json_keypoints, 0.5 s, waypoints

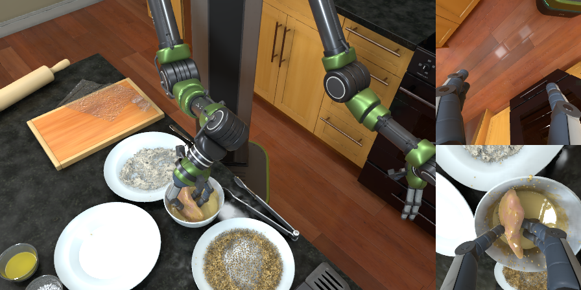R 654 -53 975, 10 -15 -98, -55 81 -19, 24, tips 0 -15 145, 12 21 147, -12 32 147. L 442 594 775, 0 0 -100, -100 0 0, 126, tips 0 75 145, 12 -74 147, -12 -74 147. Camera 1198 56 1809, -66 -4 -75, -7 100 1
{"right": {"points": [641.3, -34.5, 1092.8, 665.9, -71.0, 979.0, 641.5, -35.1, 970.8], "thumb": [0.0, -14.7, 145.5], "index": [11.5, 21.5, 146.8], "middle": [-11.5, 31.7, 146.7]}, "left": {"points": [442.7, 593.7, 895.4, 369.4, 593.6, 775.6, 515.5, 593.6, 775.3], "thumb": [0.0, 75.2, 145.4], "index": [11.5, -74.1, 146.5], "middle": [-11.5, -74.1, 146.5]}}

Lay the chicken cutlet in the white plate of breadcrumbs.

{"right": {"points": [643.7, -39.2, 1089.9, 657.7, -60.9, 972.2, 645.6, -43.2, 969.5], "thumb": [0.0, -10.6, 145.3], "index": [11.5, 12.0, 146.2], "middle": [-11.5, 20.3, 146.8]}, "left": {"points": [442.7, 593.4, 895.5, 369.6, 593.4, 775.5, 515.7, 593.4, 775.4]}}
